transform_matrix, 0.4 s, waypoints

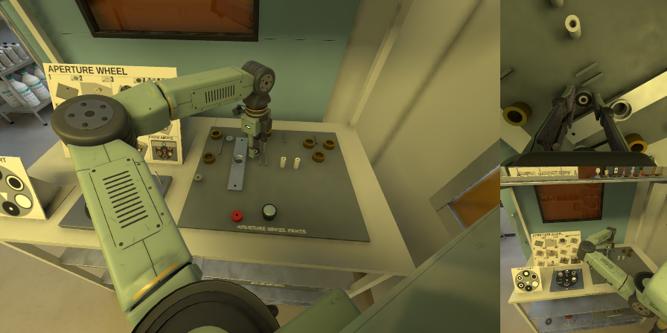R 665 -299 836, 0 0 -100, -42 91 0, 28. Base. Camera 226 -38 1310, 59 -32 -74, -48 -88 0
matrix: -0.907 -0.422 -0.004 0.665 -0.422 0.907 -0.001 -0.299 0.004 0.000 -1.000 0.836; gripper: 0.028
base: 0.000 0.000 0.000

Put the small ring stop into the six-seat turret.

matrix: -0.907 -0.422 -0.003 0.666 -0.422 0.907 -0.002 -0.277 0.004 0.000 -1.000 0.896; gripper: 0.019
